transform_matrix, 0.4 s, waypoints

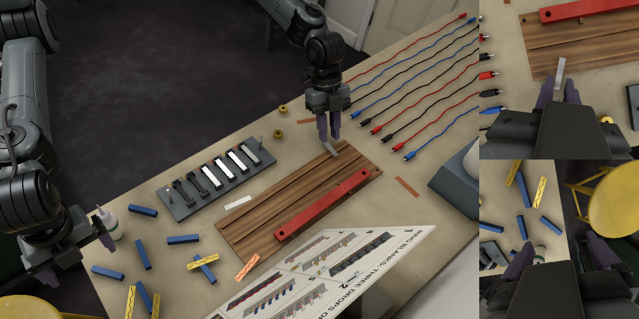R 407 -312 103, 0 0 -100, 15 -99 0, 94. L 338 295 41, 44 -6 -90, -22 -98 -4, 22. Base. Camera 747 -177 710, -53 28 -80, 47 88 0
right matrix: 0.989 0.147 -0.005 0.407 0.147 -0.989 -0.001 -0.312 -0.005 0.000 -1.000 0.103; gripper: 0.094
left matrix: 0.872 -0.217 0.438 0.338 -0.214 -0.975 -0.057 0.295 0.439 -0.044 -0.897 0.041; gripper: 0.022
base: 0.000 0.000 0.000

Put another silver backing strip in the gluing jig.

right matrix: 0.989 0.147 -0.005 0.407 0.147 -0.989 0.000 -0.312 -0.005 0.000 -1.000 0.104
left matrix: 0.872 -0.218 0.439 0.347 -0.215 -0.975 -0.057 0.294 0.440 -0.044 -0.897 0.021
